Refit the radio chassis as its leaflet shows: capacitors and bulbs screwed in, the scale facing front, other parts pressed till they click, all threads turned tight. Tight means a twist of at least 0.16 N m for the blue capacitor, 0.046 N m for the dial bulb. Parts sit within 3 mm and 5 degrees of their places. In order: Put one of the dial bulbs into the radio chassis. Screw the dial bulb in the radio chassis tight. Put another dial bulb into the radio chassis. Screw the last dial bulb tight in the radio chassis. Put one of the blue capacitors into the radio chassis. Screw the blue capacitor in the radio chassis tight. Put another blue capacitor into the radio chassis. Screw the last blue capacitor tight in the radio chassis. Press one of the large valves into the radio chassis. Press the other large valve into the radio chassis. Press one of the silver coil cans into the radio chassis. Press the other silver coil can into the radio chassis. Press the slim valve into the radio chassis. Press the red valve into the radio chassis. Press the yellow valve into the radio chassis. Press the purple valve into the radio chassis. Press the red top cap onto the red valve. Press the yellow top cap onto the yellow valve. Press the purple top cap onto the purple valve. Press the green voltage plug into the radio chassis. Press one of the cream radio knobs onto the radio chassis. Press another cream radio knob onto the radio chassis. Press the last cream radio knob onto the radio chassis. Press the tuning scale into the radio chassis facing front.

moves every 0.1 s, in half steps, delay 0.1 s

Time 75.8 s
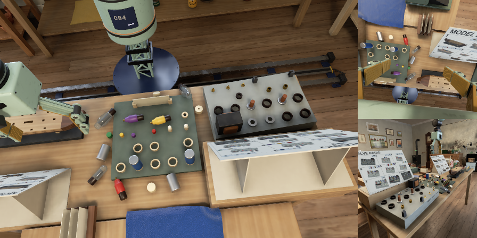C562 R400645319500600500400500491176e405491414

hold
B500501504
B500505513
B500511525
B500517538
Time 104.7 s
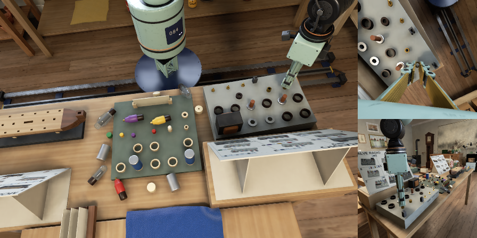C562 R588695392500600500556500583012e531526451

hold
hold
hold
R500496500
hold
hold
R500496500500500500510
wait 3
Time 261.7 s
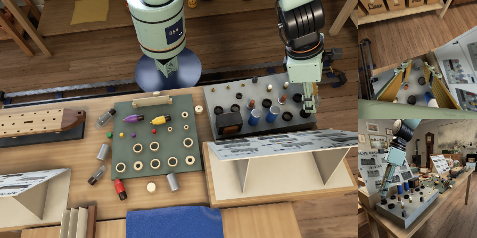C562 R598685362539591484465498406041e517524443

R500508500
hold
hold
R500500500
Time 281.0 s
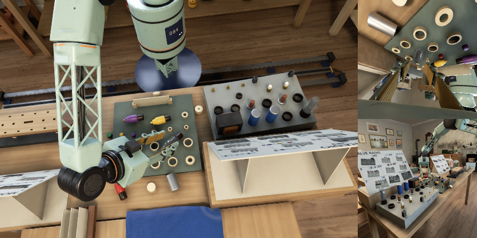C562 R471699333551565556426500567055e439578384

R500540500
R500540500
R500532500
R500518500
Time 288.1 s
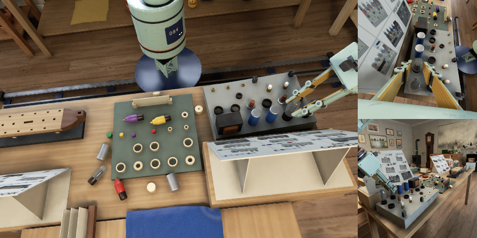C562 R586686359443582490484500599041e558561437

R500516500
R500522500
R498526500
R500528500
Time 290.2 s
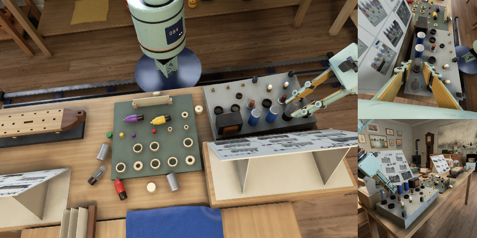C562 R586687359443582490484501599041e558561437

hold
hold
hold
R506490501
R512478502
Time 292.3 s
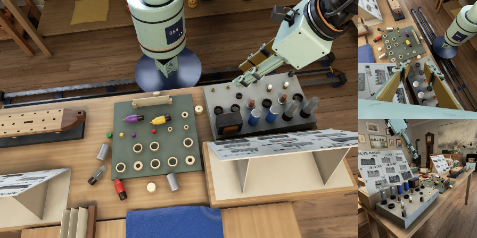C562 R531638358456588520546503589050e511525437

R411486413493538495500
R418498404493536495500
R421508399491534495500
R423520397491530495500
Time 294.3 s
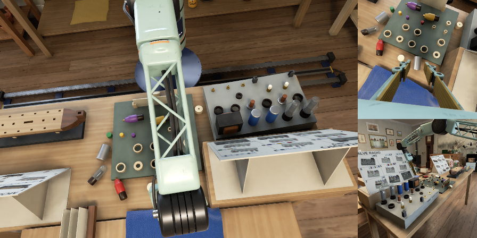C562 R478698295486592536593500537050e476590379

R500508498
hold
hold
hold
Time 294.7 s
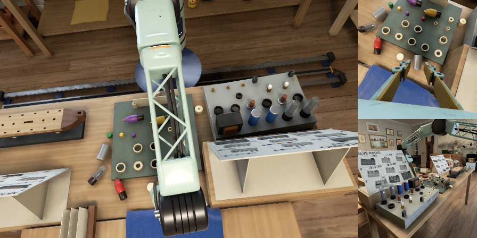C562 R478702295486593535593500537050e476591378

hold
hold
hold
R500506500
R500514500
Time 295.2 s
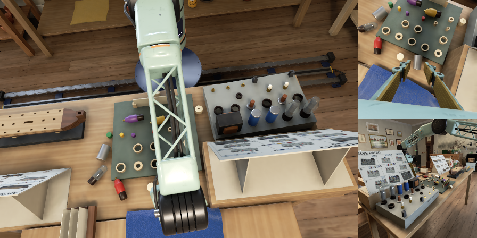C562 R478702295486593534593500537050e476591379

R500526500
R502534500500498500500
R502538500
R500536500
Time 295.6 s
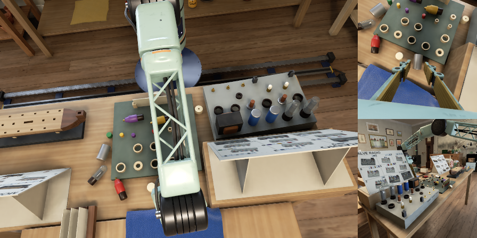C562 R479707295486593535593500537050e476593378

R500528500
R500518500
hold
hold
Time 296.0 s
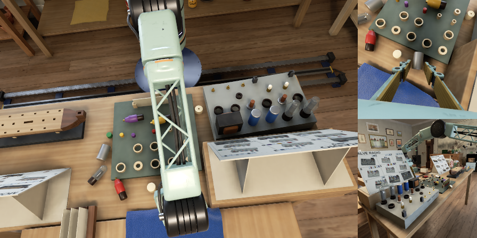C562 R479713295486593535593500538050e476596377

hold
R500500500500500498460
R500500500500500500460
R500500500500500500460
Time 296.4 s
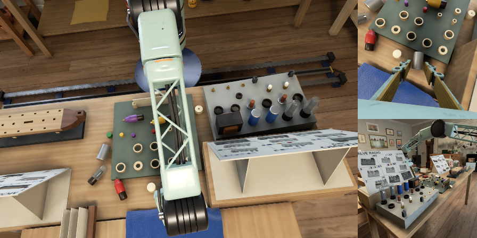C562 R479713295486593535593500538050e476596377

R502500500500500500460
R500500500500500500463
hold
hold
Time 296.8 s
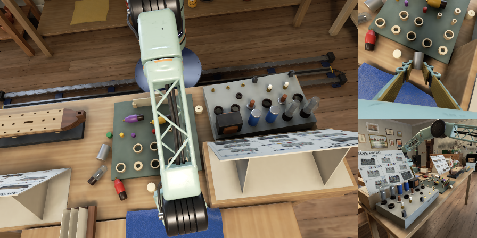C562 R479713295486593535593500538036e476596377

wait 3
R500490500
R500476500
R500454500
R500434500
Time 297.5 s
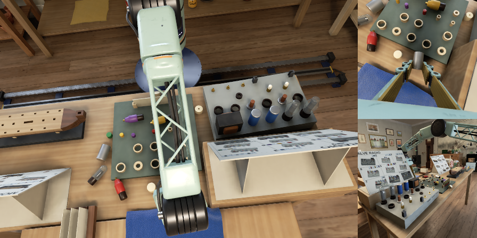C562 R479709295486593534593500538036e476595377

R500410500
R500390502502500500500
R505380507504498497500
R512376514507494491500
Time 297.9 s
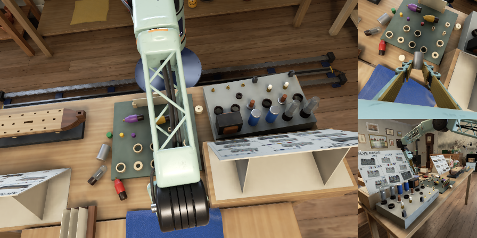C562 R479689295486593533593500538036e475585381

R529382530511486480500
R546392545515478469500
R560406561518472459500
R568418572520470448500
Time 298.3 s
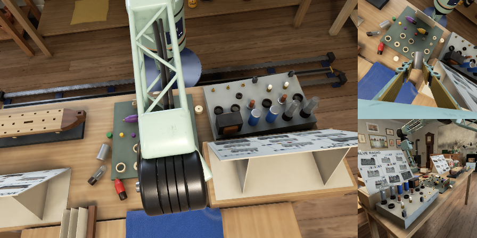C562 R485666301495593536587486547036e474572387

R573432579519470440500
R576444583516472437500
R576456585512474433500
R574464585507478432500
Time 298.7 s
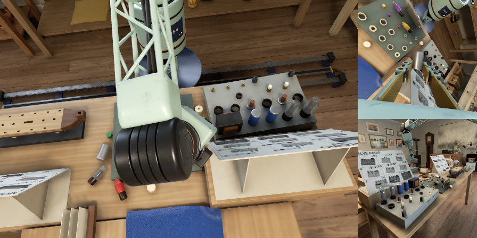C562 R503650320523585548556448564036e471558394

R576470583501482431500
R578476585497486430500
R580482584491492431500
R582488580485498432500
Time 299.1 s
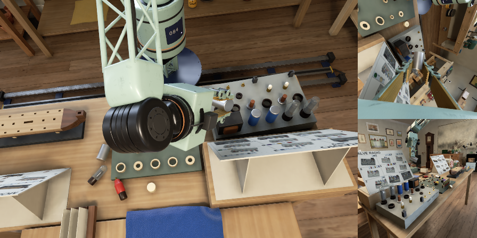C562 R518644337550569552521432570036e466545403

R583496576478504437500
R584504572474510441500
R588512569470516450500
R591520562465520459500
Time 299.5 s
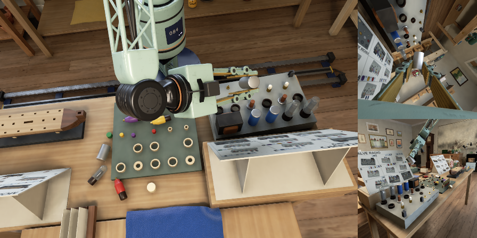C562 R536643354579545542490442581036e463534412

R592530558461524470500
R591540552460528480500
R591550548462530492500
R588560543464528502500
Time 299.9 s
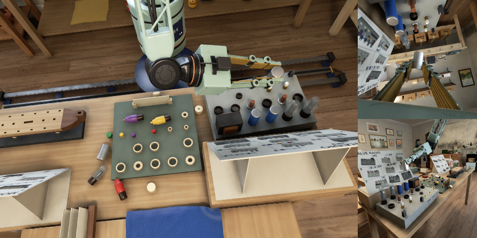C562 R559650367595530512497473596036e469527420

R577570538469524509500
R564576532476522512500
R547572525482516513500
R531568519488510512500
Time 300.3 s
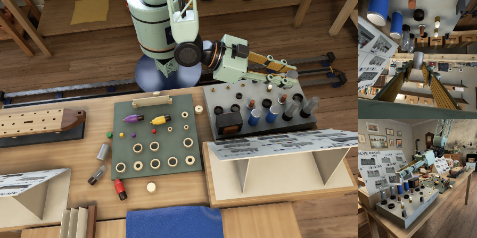C562 R574663374594533490513493599036e483526424

R518560511493504509500
R511552506497502505500
R505546503498502502500
R502546502
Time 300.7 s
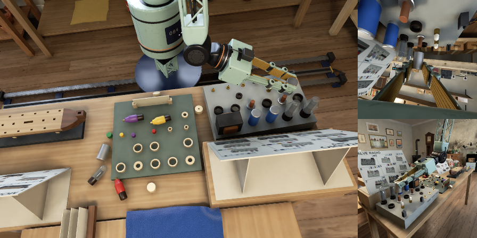C562 R579677377591537483518500598036e491531421

R500544500
R500544500
R500536500
R500526498
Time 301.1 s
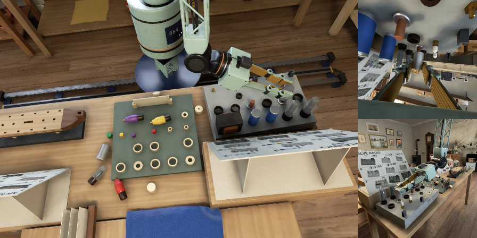C562 R579687377591537483518500598036e494539414

R500512500500500502500
hold
hold
hold
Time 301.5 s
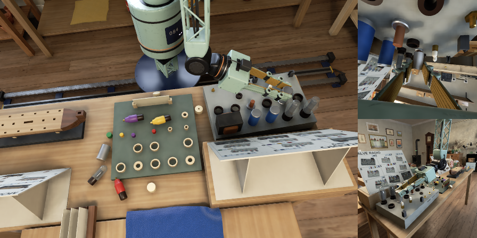C562 R579689377591537483518500598036e495542412

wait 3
R500502500
R500506498
R501510496
R502510498
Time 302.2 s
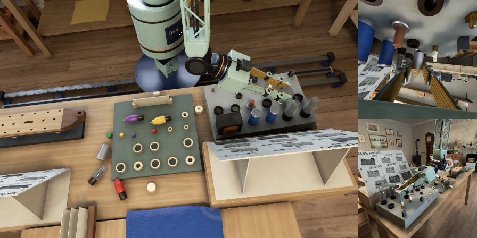C562 R579690377591538483519500598036e495542412

R500508500
R498506500
R500506500
R500504500
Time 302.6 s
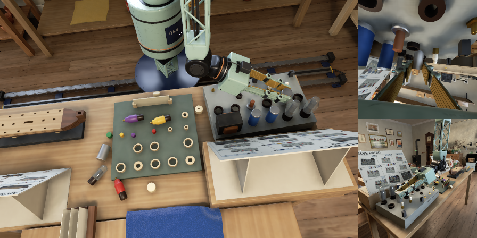C562 R579692376591538483519500598036e496544410

hold
hold
hold
R500506500
R500510500
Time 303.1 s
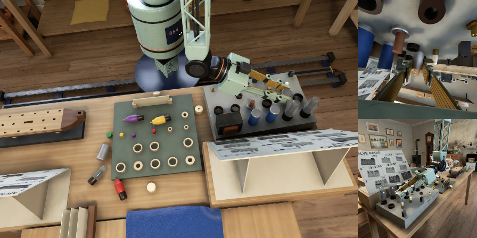C562 R579692376591538483519500598036e496544410

R500514500
R500518500
R502520500
R502520500
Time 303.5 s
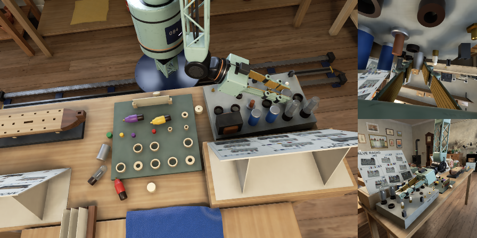C562 R579693376592536482519501598036e496546408

hold
hold
hold
R502512500
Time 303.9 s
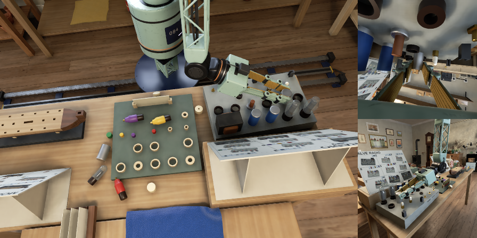C562 R579693376592535483518500598036e496547408

R502506500
R500502500
R500498500
hold
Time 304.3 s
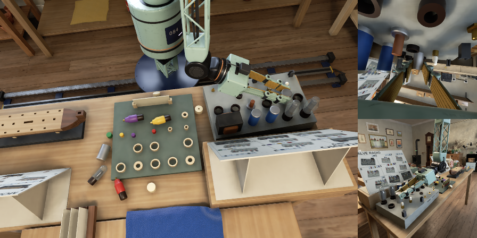C562 R579693376591537483518500598036e496546409

R500498500
hold
hold
R500498500500500500511
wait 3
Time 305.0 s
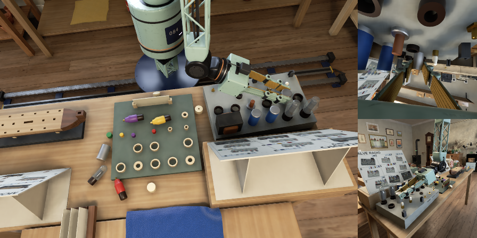C562 R579693376591537483518500598036e496545409

hold
hold
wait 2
R490496502
R478492503
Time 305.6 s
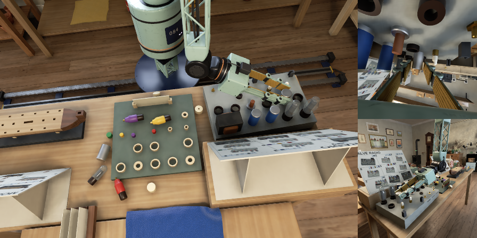C562 R579693376591537483518500598047e496545409

R459482507
R440476507500498500503
R418468505496494499500
R402468497494490499500
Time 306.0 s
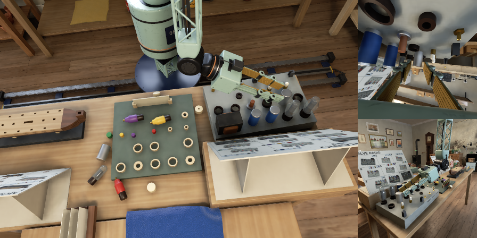C562 R570689378591537482519501598048e488541410

R389468487489484498500
R379468479485478496500
R374470473483474497500
R372472472482472499500
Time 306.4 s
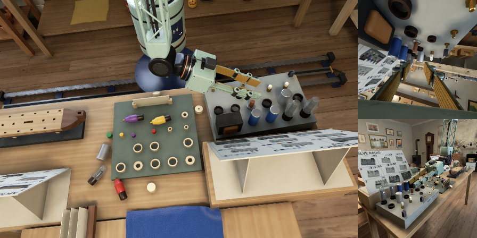C562 R547682376593535488509509599050e466537410

R371476468480470501500
R373478468478470501500
R375480465476468504500
R375484463475466506500
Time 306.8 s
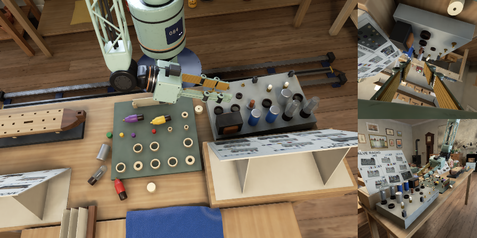C562 R519676369594534502489525596050e444537410

R374486461473466508500
R374488459473466510500
R375492455474466514500
R377496451475466518500
